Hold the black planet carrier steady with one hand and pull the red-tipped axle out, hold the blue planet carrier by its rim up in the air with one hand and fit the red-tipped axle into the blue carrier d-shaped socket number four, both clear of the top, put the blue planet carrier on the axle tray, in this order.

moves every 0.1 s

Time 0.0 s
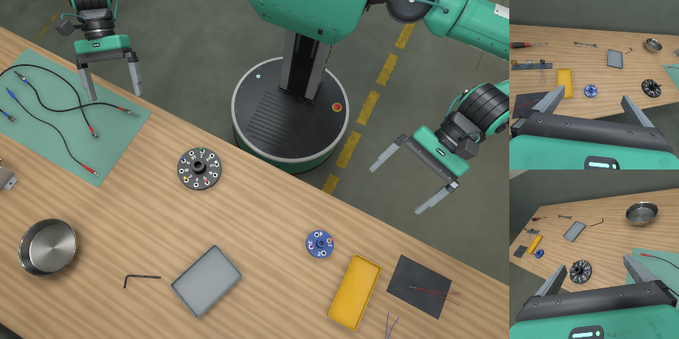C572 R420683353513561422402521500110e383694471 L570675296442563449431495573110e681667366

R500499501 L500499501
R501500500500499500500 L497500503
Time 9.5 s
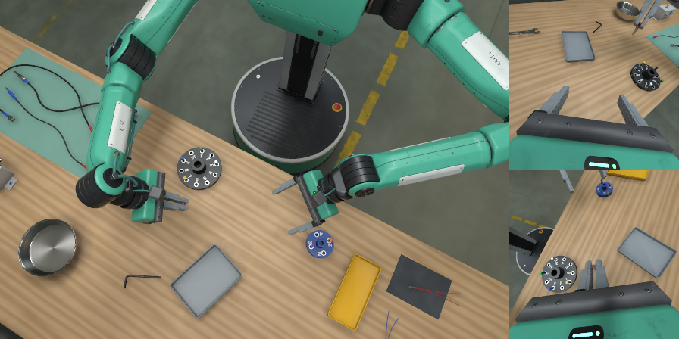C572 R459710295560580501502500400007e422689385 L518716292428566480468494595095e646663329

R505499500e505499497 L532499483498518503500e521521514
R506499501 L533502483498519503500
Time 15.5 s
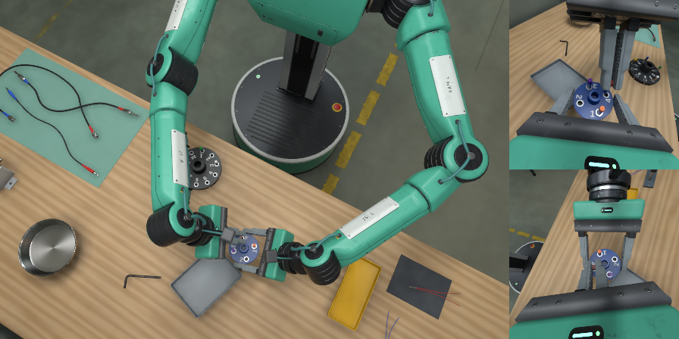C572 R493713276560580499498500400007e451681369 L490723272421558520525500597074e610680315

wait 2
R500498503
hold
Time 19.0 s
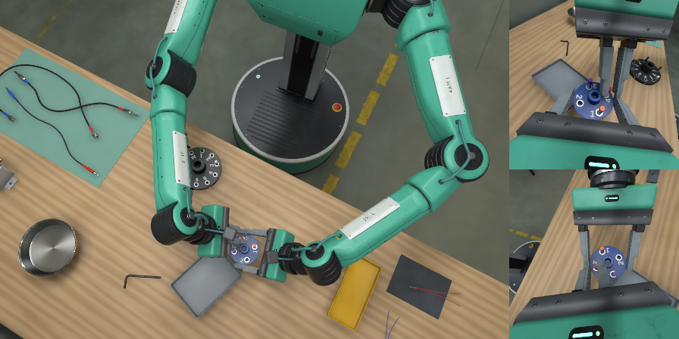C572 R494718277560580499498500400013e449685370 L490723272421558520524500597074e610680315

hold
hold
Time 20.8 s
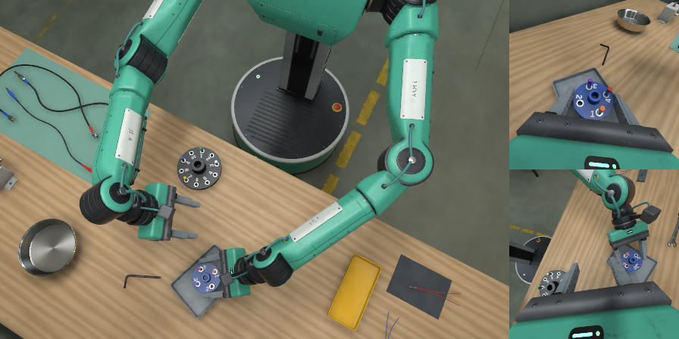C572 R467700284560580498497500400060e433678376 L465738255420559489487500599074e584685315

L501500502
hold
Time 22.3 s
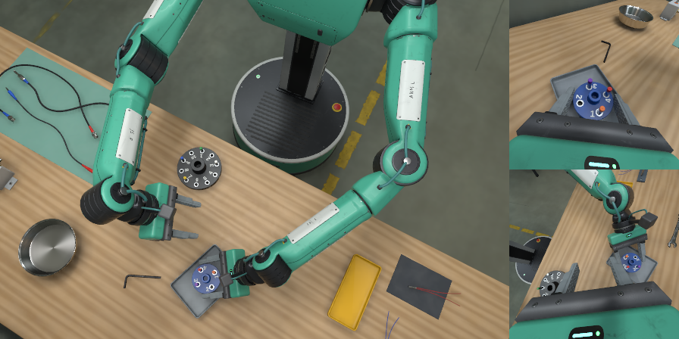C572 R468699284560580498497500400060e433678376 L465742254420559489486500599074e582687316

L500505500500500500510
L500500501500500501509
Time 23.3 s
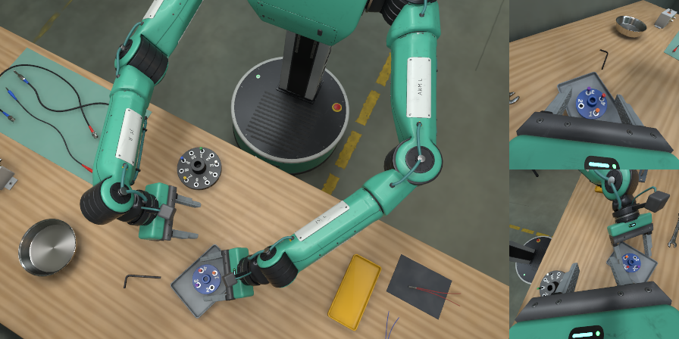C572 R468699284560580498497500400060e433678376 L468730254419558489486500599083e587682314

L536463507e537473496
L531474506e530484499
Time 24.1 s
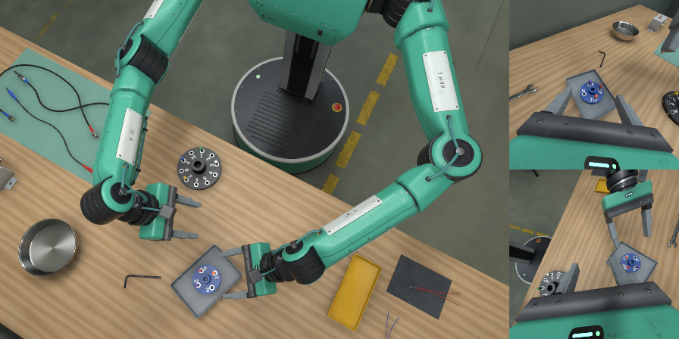C572 R468700284560580498497500400060e433678376 L480720256419558489487500599083e601672313

hold
hold
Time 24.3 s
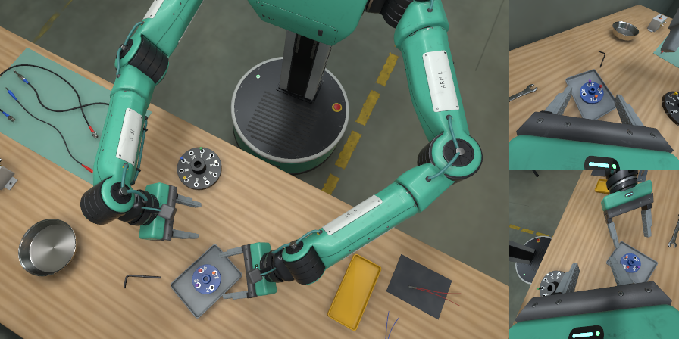C572 R468699284560580498497500400060e433678376 L480720256419558489487500599083e601672313

hold
hold
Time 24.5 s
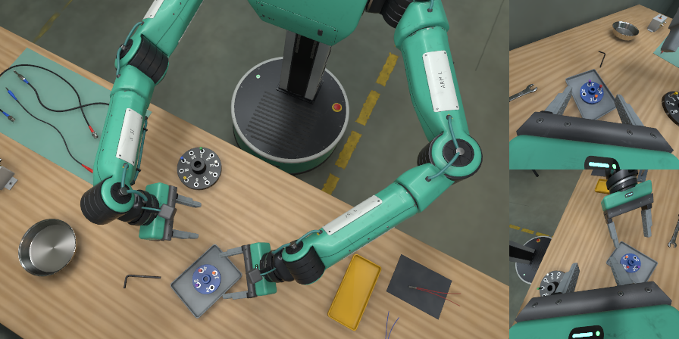C572 R468699284560580498497500400060e433678376 L480720256419558489487500599083e601672313

R500499502
hold
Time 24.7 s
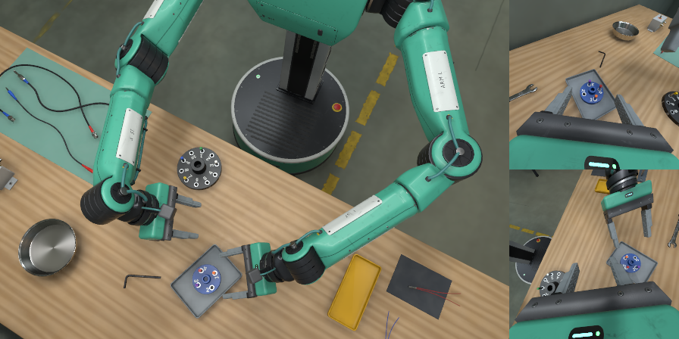C572 R468699284560580498497500400060e433678376 L480720256419558489487500599083e601672313

done
